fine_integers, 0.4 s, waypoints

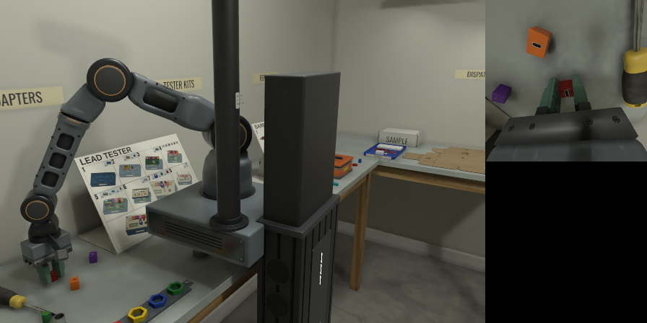R 343 368 22, 0 0 -100, 2 100 0, 23. Base. Camera -484 774 540, 52 -81 -28, -84 -54 -1
34333,36773,2235,329,31391,-13,2279,0,0,0

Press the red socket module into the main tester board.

34631,35890,5322,327,31442,105,0,20,0,-8
